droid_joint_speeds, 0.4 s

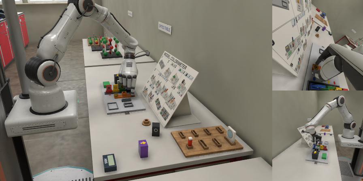R joints -37 36 95 -51 96 122, 506 210 40, -1 0 -100, -26 -96 0, 12, tips 21 43 177, 22 89 178, 9 64 92, -14 59 82, -31 58 74. Torso joints 471. Base. Camera 245 -1022 592, 21 89 -40, 97 -23 -1

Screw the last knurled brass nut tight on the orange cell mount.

[0.00, 0.00, 0.00, 0.00, 0.00, 0.00, 0.98, -0.046, 0.023, 0.000, 0.044, -0.022, 0.000, 0.000, 0.000, 0.006, 0.000, 0.000, 0.007, 0.000, -0.001, 0.005, 0.000, 0.000, 0.000, 0.000]
